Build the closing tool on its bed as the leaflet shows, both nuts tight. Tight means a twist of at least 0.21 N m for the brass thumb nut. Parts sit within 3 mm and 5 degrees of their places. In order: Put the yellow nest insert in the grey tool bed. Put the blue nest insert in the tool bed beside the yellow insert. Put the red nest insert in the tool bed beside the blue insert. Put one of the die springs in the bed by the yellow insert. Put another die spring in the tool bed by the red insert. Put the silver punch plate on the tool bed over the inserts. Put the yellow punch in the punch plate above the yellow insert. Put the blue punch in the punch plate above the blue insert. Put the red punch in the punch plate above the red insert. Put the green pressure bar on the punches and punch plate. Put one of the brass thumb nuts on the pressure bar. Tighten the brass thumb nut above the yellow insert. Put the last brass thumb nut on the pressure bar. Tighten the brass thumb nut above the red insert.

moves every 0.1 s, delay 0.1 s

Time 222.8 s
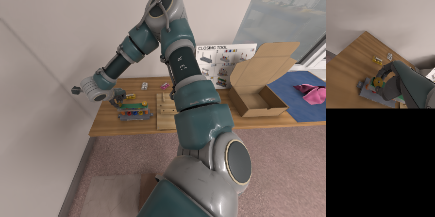C550 R439617350500600499511501599020t512530624i525565626m507565625r490543556l478542551e499523335 E446550

R499501499500523499500
Rt513532486i496478492m499486494
R497501500499502500500
hold
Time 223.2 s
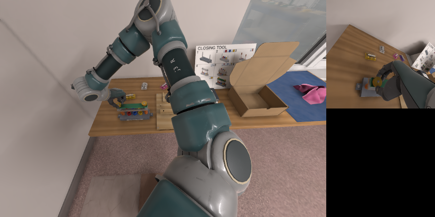C550 R439617350500600499536501593019t513530624i524566626m506562624r490543556l478542551e494524334 E446550

Rt511525491i497483495m500490496
Rt504509498i499494499m500497499
Rt500499500i500501500m500501500
Rt500499500m500501500
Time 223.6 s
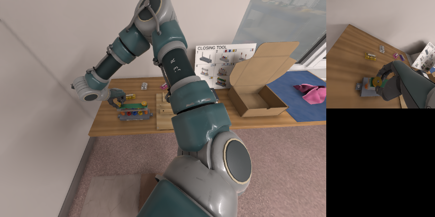C550 R439617350500600499536501593020t512530624i524567626m506563625r490543556l478542551e494524334 E446550

Rt501498500i500501500m500502500
Rt501498500i500502500m500502500
Rt501494500i499505500m500505500r500499501l500499501
Rt501492500i499508499m500509500r500500503l501498504
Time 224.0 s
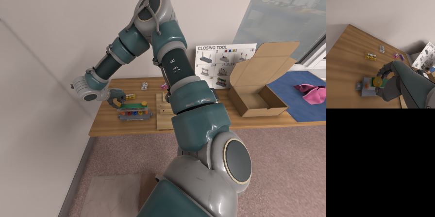C550 R439617350500600499536501593026t513527624i525570626m506566625r490543556l478542551e494524334 E446550

Rt502493501i499505499m500510500r500499504l500499503
Ri500501499m500505500r500497505l501498505
Rt501499500i500498500m500501500r500498505l500499503
Rm500498500r500499505l500500503
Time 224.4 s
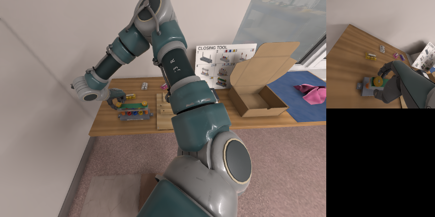C550 R439617350500600499536501593041t514519625i524575625m506576625r490541561l478540556e494524334 E446550

Rl500500502
Rr500500502
Rr500500501l501500501
Rr500500501l501500501
hold
R498501502
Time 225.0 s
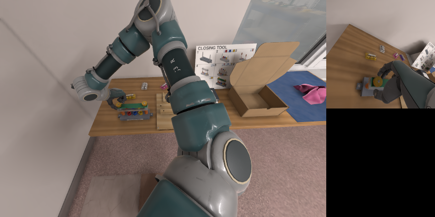C550 R439617350500600499536501593039t514520624i524574626m506574625r490540566l479540559e494524334 E446550

R499500503l500499501
hold
hold
hold
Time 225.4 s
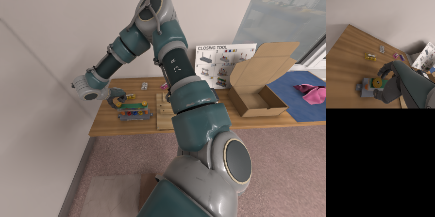C550 R439617350500600499536501593039t514520624i524574626m506574625r490540566l479539560e494524334 E446550

R499490500500499499500t501498500i500502500m500502500
R501478501500497499500t501497500i500503500m500503500
R512469503501491500500
R525467505500485500500
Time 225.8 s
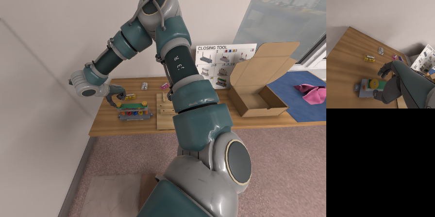C550 R442609351500600499531501595044t515518624i524576626m506576625r490540566l479539560e501519334 E446550

R536467506500482500500
R541470507500482500500
R543475507500482499500
R543478507500481499500e602540499
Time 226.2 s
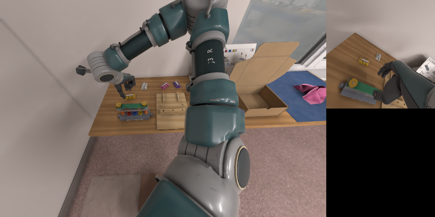C550 R459595354500600499504501600044t515517624i524577626m506577625r490540566l479539560e530518334 E446550

R540482507501483499500e598560498
R537485508501485500500
R532488507501486500500
R526491504500486499500
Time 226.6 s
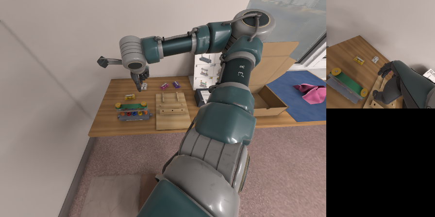C550 R476588357499600499480501598044t515517624i524577626m506577625r490540566l479539560e559539333 E446550

R520496503500488499500e527620492
R511501504501492499500e512603491
R505503504501496499500e506578489
R497501501e502553491
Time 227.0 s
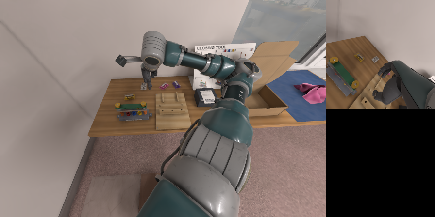C550 R484588358500600499468501595044t515517624i524577626m506577625r490540566l479539560e565566331 E446550

hold
hold
hold
hold
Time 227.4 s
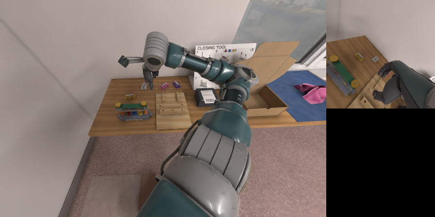C550 R485588358500600499468501595044t515517624i524577626m506577625r490540566l479539560e566568331 E446550

hold
hold
hold
hold
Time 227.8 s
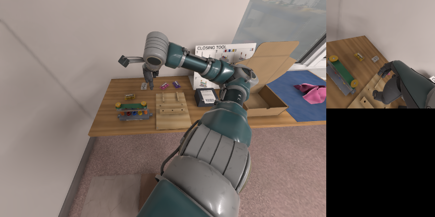C550 R485588358500600499468501595044t515517624i524577626m506577625r490540566l479539560e565567331 E446550

hold
hold
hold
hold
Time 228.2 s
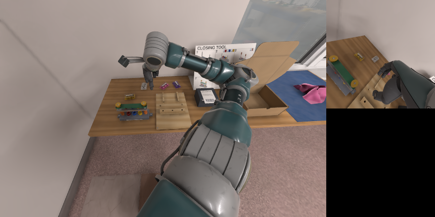C550 R485588358500600499468501595044t515517624i524577626m506577625r490540566l479539560e565567331 E446550

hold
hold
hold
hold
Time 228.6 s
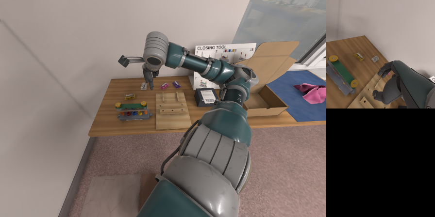C550 R485588358500600499468501595044t515517624i524577626m506577625r490540566l479539560e565567331 E446550

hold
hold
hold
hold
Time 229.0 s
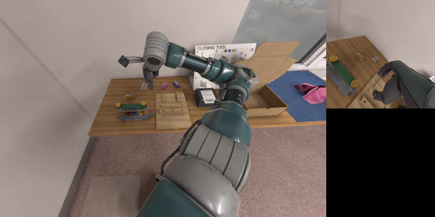C550 R485588358500600499468501595044t515517624i524577626m506577625r490540566l479539560e565567331 E446550

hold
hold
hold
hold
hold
R492498500
done
